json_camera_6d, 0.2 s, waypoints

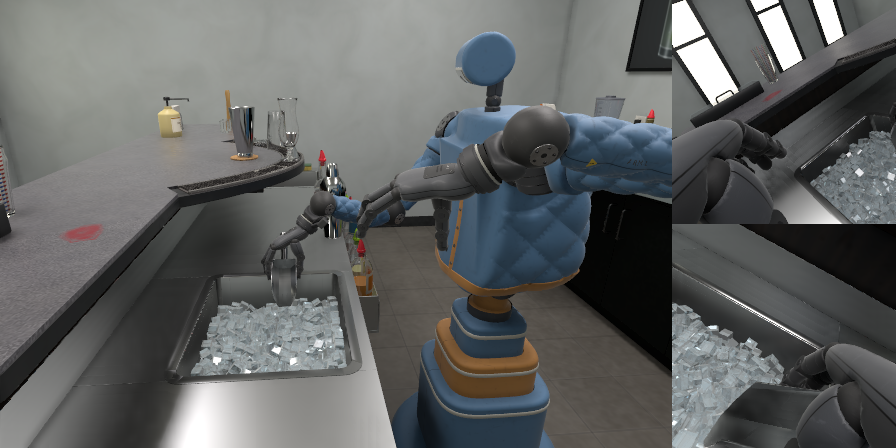R -143 137 1162, -2 99 14, -100 -1 -9, 58, tips 16 11 124, 27 87 125, 6 84 124, -16 80 121. L 103 11 628, -19 79 58, 95 30 -10, 96, tips 17 13 122, 29 -106 123, 6 -107 125, -18 -107 121. Camera 1360, -1 -94 -34
{"right": {"position": [-0.143, 0.137, 1.162], "rotation": [0.088, 0.141, -0.986, -0.996, -0.005, -0.090], "gripper": 0.058, "thumb": [0.016, 0.011, 0.124], "index": [0.027, 0.087, 0.125], "middle": [0.006, 0.084, 0.124], "ring": [-0.016, 0.080, 0.121]}, "left": {"position": [0.103, 0.011, 0.628], "rotation": [0.253, -0.534, 0.807, 0.949, 0.298, -0.100], "gripper": 0.096, "thumb": [0.017, 0.013, 0.122], "index": [0.029, -0.106, 0.123], "middle": [0.006, -0.107, 0.125], "ring": [-0.018, -0.107, 0.121]}}

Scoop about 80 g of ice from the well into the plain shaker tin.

{"right": {"position": [-0.143, 0.147, 1.165], "rotation": [0.087, 0.139, -0.987, -0.996, -0.014, -0.090], "gripper": 0.044, "thumb": [0.021, 0.044, 0.117], "index": [0.025, 0.065, 0.123], "middle": [0.006, 0.074, 0.123], "ring": [-0.016, 0.077, 0.120]}, "left": {"position": [0.105, 0.021, 0.632], "rotation": [0.251, -0.534, 0.807, 0.949, 0.298, -0.099], "gripper": 0.096, "thumb": [0.017, 0.013, 0.122], "index": [0.029, -0.106, 0.123], "middle": [0.006, -0.107, 0.125], "ring": [-0.018, -0.107, 0.121]}}
